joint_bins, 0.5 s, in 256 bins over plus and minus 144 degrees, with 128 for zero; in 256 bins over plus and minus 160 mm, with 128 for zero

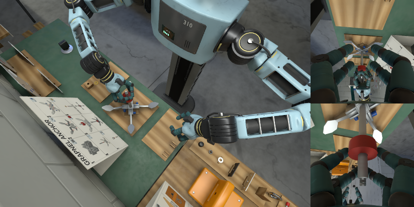R joints 68 51 -81 115 -80 62 41, 384 -48 175, -15 58 -80, -97 -26 -1, 41, tips 19 -28 131, 19 30 131, -19 6 125, -19 -6 125. L joints 63 85 -64 129 -73 71 44, 369 217 238, 3 -46 -89, 100 7 0, 30, tips 18 23 131, 19 -23 131, -19 -24 131, -19 23 131. Torso joints 760. Base. Camera 561 230 843, -31 -22 -92, -63 77 3

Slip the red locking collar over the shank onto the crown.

121 131 126 129 123 116 131 60 128 128 128 128 128 128 128 128 128 128 129 128 128 128 128 128 128 128 128 68 128 128 128 128 128 128 128 128 128 128 128 128 128 128 128 128
